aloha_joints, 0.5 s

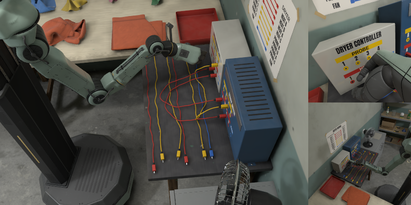R joints -34 18 104 -13 -65 76, 659 380 96, 32 69 -64, 90 -43 -1, 8, tips 19 36 149, 21 76 150, 8 52 89, -14 48 80. Torso joints 592. Base. Camera 713 -761 1222, -16 58 -80, 98 17 -7
[-0.593, 0.311, 1.822, -0.223, -1.136, 1.334, 0.07, 0.019, 0.036, 0.149, 0.021, 0.076, 0.150, 0.008, 0.052, 0.089, -0.014, 0.048, 0.080, 0.592, 0.000, 0.000, 0.000]

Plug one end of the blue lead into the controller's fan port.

[-0.507, 0.323, 1.702, 0.213, -1.046, 0.874, 0.07, 0.019, 0.036, 0.149, 0.021, 0.076, 0.150, 0.008, 0.051, 0.089, -0.014, 0.048, 0.080, 0.592, 0.000, 0.000, -0.001]
